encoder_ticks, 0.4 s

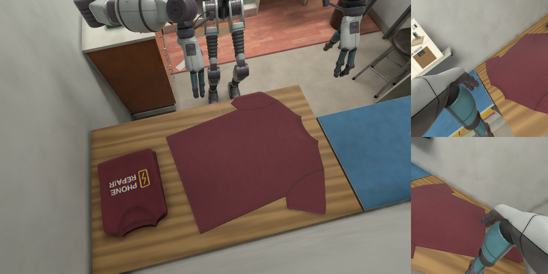R joints 115 64 -72 127 -114 85 -119, 651 -239 1112, 0 0 -100, 100 0 0, 119, tips 21 -14 152, 30 130 154, 6 130 155. L joints 94 76 -53 128 66 -80 50, 624 339 1087, 0 0 -100, -100 0 0, 119, tips 22 14 152, 30 -130 154, 6 -130 154. Torso joints 431. Base. Camera 1212 -245 1801, -40 1 -92, 13 99 -5
3356,2780,1225,3494,746,3016,696,119,21,-14,152,30,130,154,6,130,155,3121,2917,1445,3510,2802,1136,2614,119,22,14,152,30,-130,154,6,-130,154,431,0,0,2048

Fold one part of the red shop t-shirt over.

3356,2781,1225,3495,746,3016,696,119,21,-14,152,30,130,154,6,130,155,3121,2917,1445,3510,2802,1134,2614,119,22,14,152,30,-130,154,6,-130,154,431,49,-57,2142
